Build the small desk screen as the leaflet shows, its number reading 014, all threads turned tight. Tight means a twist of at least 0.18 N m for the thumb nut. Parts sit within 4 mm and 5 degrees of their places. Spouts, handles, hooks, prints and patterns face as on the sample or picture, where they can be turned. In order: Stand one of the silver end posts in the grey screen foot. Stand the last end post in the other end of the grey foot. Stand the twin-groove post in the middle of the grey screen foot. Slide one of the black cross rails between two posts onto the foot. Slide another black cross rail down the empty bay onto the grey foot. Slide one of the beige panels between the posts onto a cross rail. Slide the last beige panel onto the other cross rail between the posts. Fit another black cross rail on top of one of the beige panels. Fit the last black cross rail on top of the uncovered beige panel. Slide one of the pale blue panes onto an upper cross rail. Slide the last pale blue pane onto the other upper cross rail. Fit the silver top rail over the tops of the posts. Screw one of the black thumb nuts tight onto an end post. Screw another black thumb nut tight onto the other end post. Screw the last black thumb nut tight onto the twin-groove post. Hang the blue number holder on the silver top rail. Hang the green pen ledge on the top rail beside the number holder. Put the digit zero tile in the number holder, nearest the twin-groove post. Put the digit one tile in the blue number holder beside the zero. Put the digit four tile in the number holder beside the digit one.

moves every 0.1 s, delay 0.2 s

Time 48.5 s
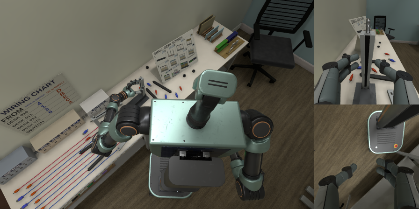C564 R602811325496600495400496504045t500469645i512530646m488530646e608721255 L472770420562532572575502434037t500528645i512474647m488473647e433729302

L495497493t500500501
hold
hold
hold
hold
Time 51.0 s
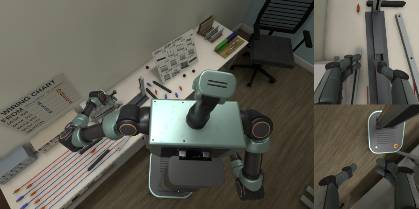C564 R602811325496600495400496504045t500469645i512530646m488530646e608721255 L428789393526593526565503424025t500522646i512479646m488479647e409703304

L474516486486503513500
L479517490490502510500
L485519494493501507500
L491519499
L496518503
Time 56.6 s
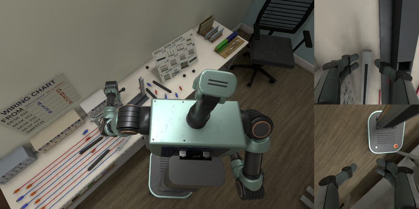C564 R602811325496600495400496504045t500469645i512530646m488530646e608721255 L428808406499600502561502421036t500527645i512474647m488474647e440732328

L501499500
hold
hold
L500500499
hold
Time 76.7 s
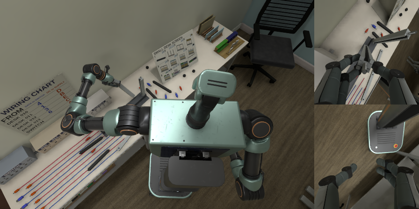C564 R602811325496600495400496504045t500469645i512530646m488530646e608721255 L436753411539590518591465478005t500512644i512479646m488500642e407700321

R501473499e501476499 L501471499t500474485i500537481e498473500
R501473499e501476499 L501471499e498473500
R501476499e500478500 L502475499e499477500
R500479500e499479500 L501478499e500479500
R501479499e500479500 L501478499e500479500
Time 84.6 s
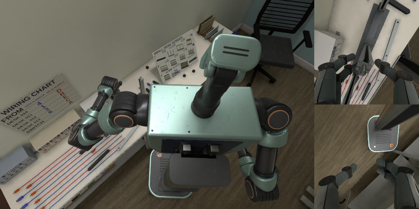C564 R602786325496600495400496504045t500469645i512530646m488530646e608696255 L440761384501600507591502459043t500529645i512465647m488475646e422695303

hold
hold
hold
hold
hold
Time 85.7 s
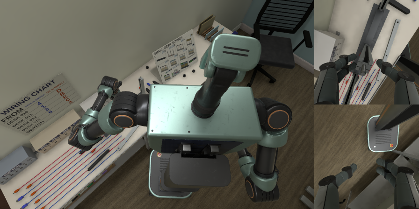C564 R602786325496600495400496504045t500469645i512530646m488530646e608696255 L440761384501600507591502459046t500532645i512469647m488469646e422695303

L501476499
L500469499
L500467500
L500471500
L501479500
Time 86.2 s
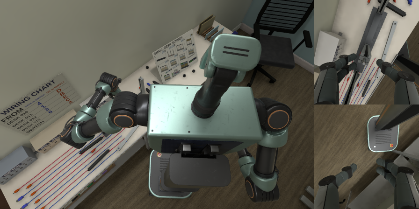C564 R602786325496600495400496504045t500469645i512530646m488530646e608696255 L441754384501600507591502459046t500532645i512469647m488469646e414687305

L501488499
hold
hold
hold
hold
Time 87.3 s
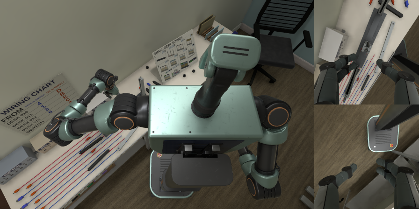C564 R602786328496600495400496499045t500469645i512530646m488530646e611696257 L438743379501600507593501463046t500532645i512469647m488469646e408675304

B500478560
B499481551
B499487536
B500495517
hold
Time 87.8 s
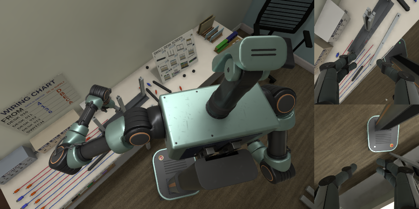C564 R606787340497600494402496479045t500469645i512530646m488530646e628696273 L435742357499600507598502483046t500532645i512469647m488469646e420675278

hold
hold
hold
hold
L502505495t500497500i500504500m500503500
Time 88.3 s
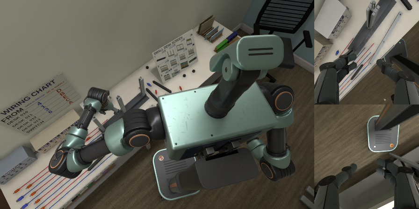C564 R605786341498600494403496477045t500469645i512530646m488530646e629696276 L433743356499600507599502484046t500532645i512469647m488469646e421675274

L499514490i500503500
L495527481500502500500t500486497i500511498m500511498
L492536473500504500500t500497500i500503500m500502500
L489540466499507501500t500488497i500510498m500510498
L487539462499511502500t500505502i500498501m500498501
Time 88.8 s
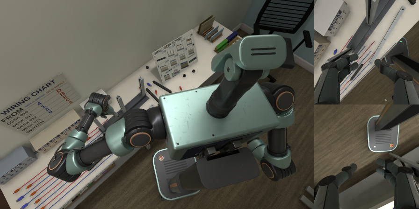C564 R605786341497600494403496477045t500469645i512530646m488530646e630696276 L433751350499600507598502483032t500524644i512475646m488475646e421673271

L485537459499513502500
L482534458499514502500t500507502m500495501
L480532458499514501500
L478531459499514501500
L477532460498514501500i500499500
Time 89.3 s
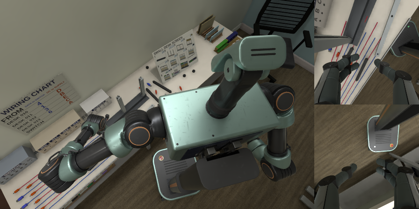C564 R605786341497600494403496477045t500469645i512530646m488530646e630696276 L424771329498600505593504462035t500527646i512475647m488474646e421665264

L476534461498515502500
L476534464499514502500
L475534466499513501500
L474536466499510501500
L476535469499507501500
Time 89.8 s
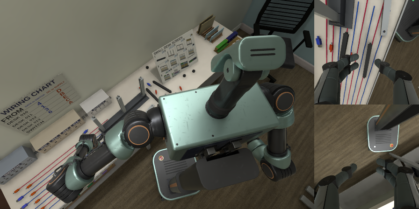C564 R605786341497600494403496477045t500469645i512530646m488530646e630696276 L412789309497600504580505440037t500527646i512474647m488474646e427670257

L482534476
L489530484
L495522493
L499513498
L500505500
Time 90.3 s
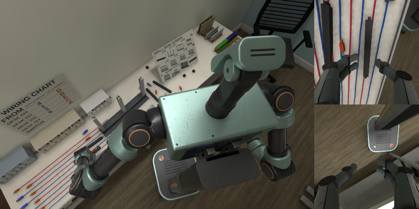C564 R605786341497600494403496477045t500469645i512530646m488530646e630696276 L402807296497600503575504434037t500527646i512474647m488474646e438686257

L501501500
hold
hold
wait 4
L500502501t500497500i500503500m500503500
L500506501t500495499i500504499
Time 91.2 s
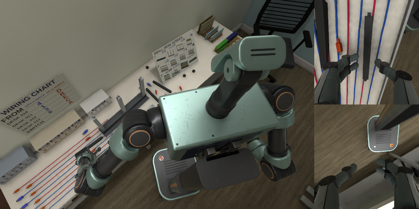C564 R605786341497600494403496477045t500469645i512530646m488530646e630696276 L402809296497600503575504434037t500527646i512474647m488474646e441690259

L500511501t500498500i500503500
L500513501t500494498i500504499m500504499
L501510501t500501500i500500501m500501500
L501506500t500497500i500503500m500503500
L501503500t500497501i500504500m500503501
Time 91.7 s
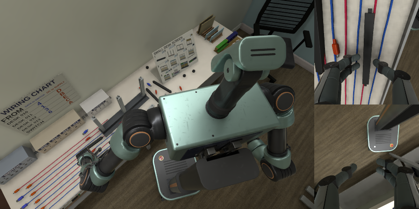C564 R605786341497600494403496477045t500469645i512530646m488530646e630696276 L402813296497600503575504434029t500524645i512477646m488477646e443694262

L500502500i500505500m500504501
Lt500496500i500505500m500504500
Lt500496500i500505500m500506500
Lt500495500i500505500m500506500
Li500505500m500505500
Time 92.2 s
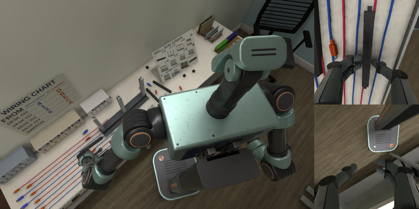C564 R605786341497600494403496477045t500469645i512530646m488530646e630696276 L402815296497600503575504434019t500519645i512483647m488482647e444696264

Lt500499500i500501500m500501500
Lt500493497i500505497m500505497
Lt500487494i500510495m500510495
Lt500483492i500513494m500513494
L500499501
L501496501
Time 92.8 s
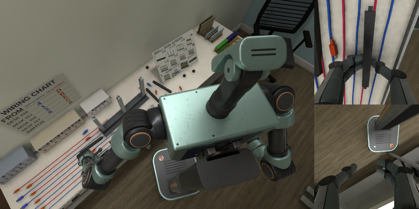C564 R605786341497600494403496477045t500469645i512530646m488530646e630696276 L402815296497600503575504434014t500517645i512485646m488485646e444696264

L501491500
L501481501
L503472504
L509465513499501500500
L516463522
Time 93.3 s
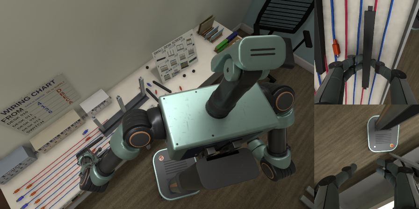C564 R605786341497600494403496477045t500469645i512530646m488530646e630696276 L402812296497600503575504434013t500516645i512486646m488486646e442692261

L522463532
L525465537500500501500
L526465540499500501500
L526464539
L525463539
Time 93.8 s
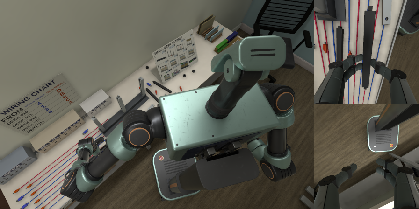C564 R605786341497600494403496477045t500469645i512530646m488530646e630696276 L410794309496600502574505433013t500516645i512486646m488486646e433679256

L525463538500501500500
L525463539
L524463538499500501500
L522463538499500501500
L519461539
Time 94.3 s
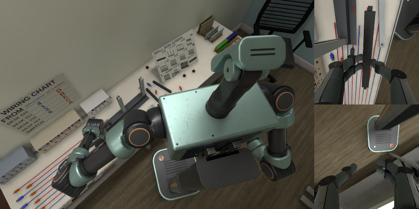C564 R605786341497600494403496477045t500469645i512530646m488530646e630696276 L423775329495600501573504432013t500516645i512486646m488486646e427675261

L512460538499501500500
L506458537
L501457536
L498461532499500501500
L495472526
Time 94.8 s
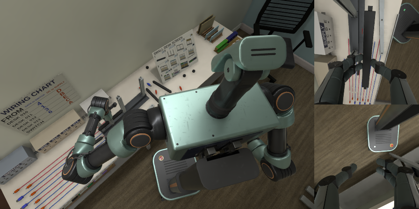C564 R605786341497600494403496477045t500469645i512530646m488530646e630696276 L430754349494600500573504432013t500516645i512486646m488486646e429685271

L494485519
L494497511
L495502507
L497503503
L499501501
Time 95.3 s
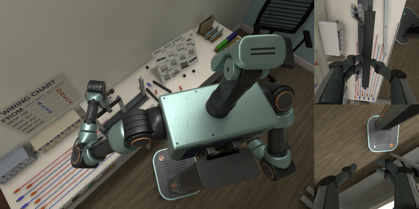C564 R605786341497600494403496477045t500469645i512530646m488530646e630696276 L427742361493600499573504432013t500516645i512486646m488486646e431692283

L500500500
hold
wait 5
L497500503
L493501507
L491502509
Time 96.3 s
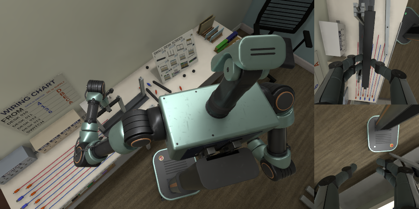C564 R605786341497600494403496477045t500469645i512530646m488530646e630696276 L426743362493600499573504432013t500516645i512486646m488486646e432693284

L492503508
L494505505
L497506502
L498506500
L500506499
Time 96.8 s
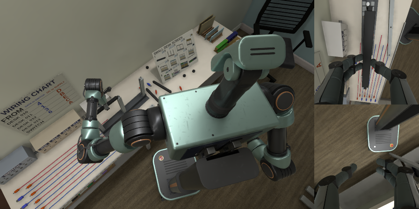C564 R605786341497600494403496477045t500469645i512530646m488530646e630696276 L422745366493600499573504432013t500516645i512486646m488486646e434696288

L501506499
L501506499
L501505501
L502504502
L503504501
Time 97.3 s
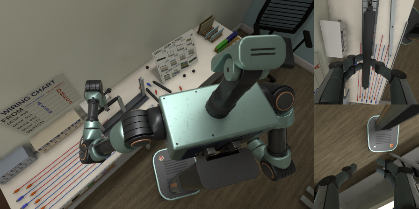C564 R605786341497600494403496477045t500469645i512530646m488530646e630696276 L421749366493600499573504432013t500516645i512486646m488486646e436697289

L502505500
L500506499
L500505499
hold
L501500499
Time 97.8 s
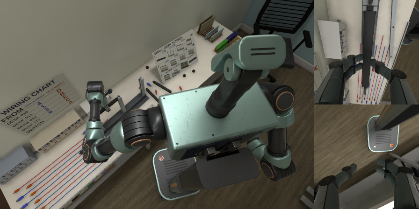C564 R605786341497600494403496477045t500469645i512530646m488530646e630696276 L422752367493600499573504432013t500516645i512486646m488486646e438699289

hold
hold
L501501500501500500500
L500504499501500499500
L500508498502500498500
L500512499503500497500
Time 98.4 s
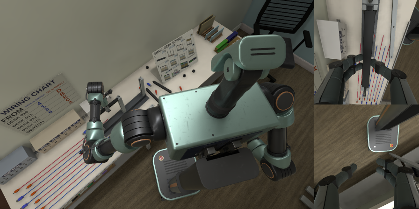C564 R605786341497600494403496477045t500469645i512530646m488530646e630696276 L422753367493600499573504432013t500516645i512486646m488486646e438700289

L500520499503500497500
L500527499
L501533499
L501537500
L501539500
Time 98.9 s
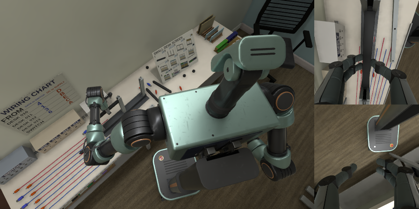C564 R605786341497600494403496477045t500469645i512530646m488530646e630696276 L421762366497600503573504432013t500516645i512486646m488486646e440701287

L501539500
L501539499
L501538499501500500500
L501539500
L500538500
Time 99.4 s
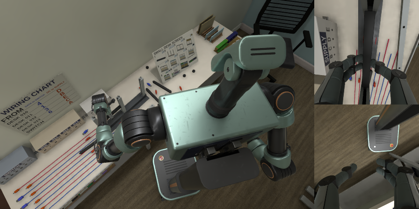C564 R605786341497600494403496477045t500469645i512530646m488530646e630696276 L421781366498600503573504432013t500516645i512486646m488486646e449708292

L501533500
L501527499
L501518500
L500511499
L500505499
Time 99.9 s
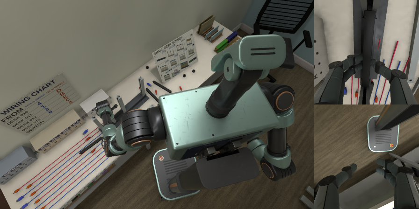C564 R605786341497600494403496477045t500469645i512530646m488530646e630696276 L421802366498600503573504432013t500516645i512486646m488486646e455711299

hold
hold
hold
hold
Lt500488495i500509497m500509497
Lt500496499i500503499m500503499
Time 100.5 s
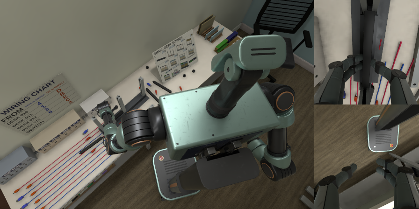C564 R605786341497600494403496477045t500469645i512530646m488530646e630696276 L421805366498600504573504432013t500516645i512486646m488486646e456711301

L501499500t500501500i500499500m500499500
Lt500502500i500498500m500498500
L500498500t500503500i500497500m500497500
L500497499t500500499i500501500m500501500
L500492499t500504500i500496500m500495500
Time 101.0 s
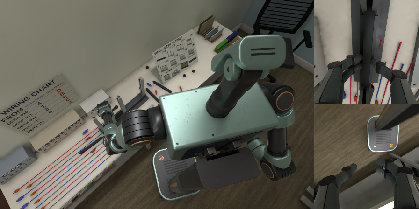C564 R605786341497600494403496477045t500469645i512530646m488530646e630696276 L422805366498600503573504432018t500518645i512483646m488483646e456711301

L502485499t500508500i500492500m500492500
L506476494t500508501m500492500
L513470486i500494500
L520470474499500500500m500497500
L524473464t500501500
